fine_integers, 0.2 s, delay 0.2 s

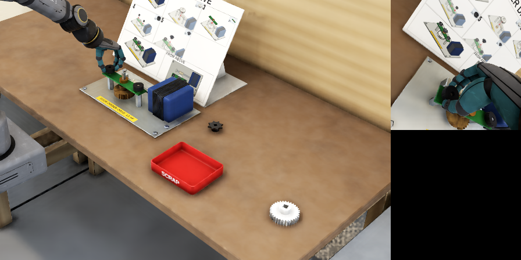R 507 70 80, -1 0 -100, 98 -21 -1, 23, tips 13 21 104, 20 56 105, 6 56 104. Base. Camera -460 -1306 1058, 56 58 -58, 73 -68 2
50713,7043,8019,-24351,-19719,108,2259,1325,2088,10418,2011,5628,10517,560,5585,10432,0,0,0

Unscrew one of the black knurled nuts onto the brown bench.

50744,6955,8013,-18375,-25402,39,800,1303,3588,10018,1880,4854,10295,547,4971,10215,-7,6,0
